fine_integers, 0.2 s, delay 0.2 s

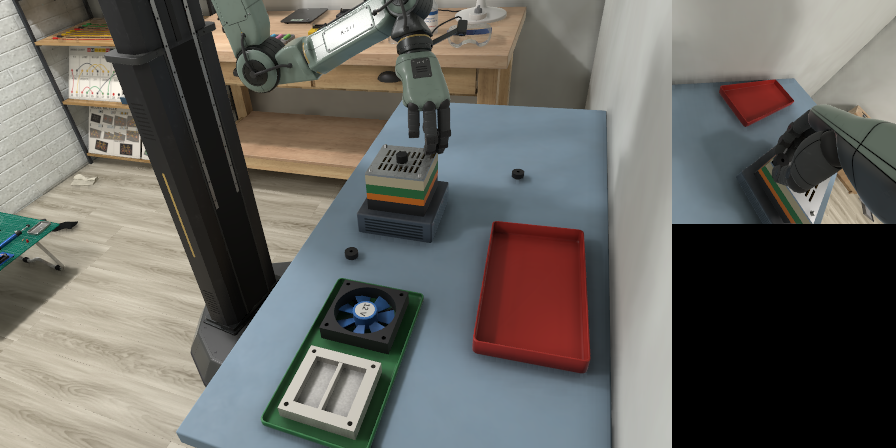R 551 -2 151, 0 0 -100, 53 -85 0, 16, tips 19 39 148, 31 74 150, 8 74 149, -14 49 78. Camera 876 -818 623, -46 66 -60, 86 50 -12
55124,-199,15135,-30192,-8665,67,1602,1904,3873,14838,3080,7360,14969,790,7409,14942,-1367,4876,7770

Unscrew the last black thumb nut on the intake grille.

55049,-345,15207,-26704,-16582,24,3,2122,5549,14311,2943,6596,14686,793,6811,14641,-1364,4900,7224
